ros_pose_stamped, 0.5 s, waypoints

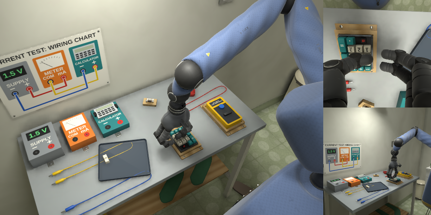R 510 112 56, 0 4 -100, -8 100 4, 15, tips 0 -20 161, 15 17 160, -15 17 160. Camera -62 420 954, 62 -28 -74, -40 -92 1
pose: {position: {x: 0.5096, y: 0.1122, z: 0.0565}, orientation: {x: -0.040, y: 0.999, z: 0.020, w: 0.001}}
gripper: {position: 0.0148}
thumb: {thumb_x: 0.0000, thumb_y: -0.0201, thumb_z: 0.1615}
index: {index_x: 0.0152, index_y: 0.0174, index_z: 0.1602}
middle: {middle_x: -0.0152, middle_y: 0.0170, middle_z: 0.1601}

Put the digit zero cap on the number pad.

pose: {position: {x: 0.5466, y: 0.3133, z: 0.0618}, orientation: {x: -0.035, y: 0.999, z: 0.004, w: 0.000}}
gripper: {position: 0.0147}
thumb: {thumb_x: 0.0000, thumb_y: -0.0191, thumb_z: 0.1593}
index: {index_x: 0.0152, index_y: 0.0182, index_z: 0.1602}
middle: {middle_x: -0.0152, middle_y: 0.0173, middle_z: 0.1602}
